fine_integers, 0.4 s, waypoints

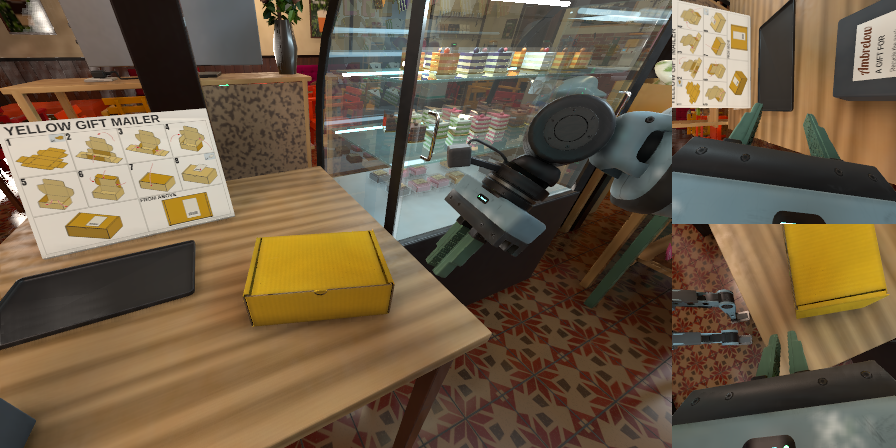R 512 -184 141, -4 50 -86, 100 7 0, 12. L 399 523 154, 74 -23 -63, -65 -3 -76, 58. Base. Camera 245 -8 402, 82 -7 -56, -9 -100 0
51241,-18352,14115,-18497,-19843,-4960,1220,39925,52344,15413,-16927,18405,-10381,5826,0,0,0

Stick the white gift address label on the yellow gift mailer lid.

51153,-18329,14016,-18495,-19842,-4960,1220,39925,52344,15413,-16990,18422,-10369,5826,-474,-1555,172
